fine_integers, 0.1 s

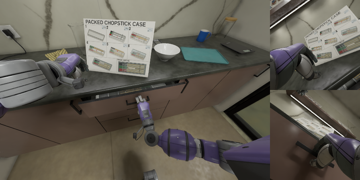R 490 -119 71, 89 -2 -46, 46 -1 89, 23, tips 15 29 124, 22 68 124, 7 66 126, -10 40 66. L 520 110 316, 44 -7 -89, -89 10 -45, 30, tips 15 -24 124, 21 -69 125, 4 -70 125, -13 -69 121. Base. Head -14 49. Camera 180 -19 554, 64 -16 -75, -25 -97 0
49001,-11882,7086,15667,15384,9318,2261,1477,2913,12441,2228,6795,12381,653,6553,12551,-993,4042,6570,52014,10964,31551,-18551,20970,-5153,3035,1510,-2405,12392,2098,-6920,12520,354,-6960,12521,-1296,-6946,12149,0,0,0,-2506,8508

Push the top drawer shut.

52468,-12048,7185,15687,15373,9319,2673,1463,2945,12450,2325,7657,12594,688,6773,12587,-997,4045,6591,52049,10971,31528,-18554,20976,-5155,2994,1523,-2395,12391,2095,-6925,12518,351,-6965,12518,-1294,-6951,12146,-1,5,1,-2495,8508
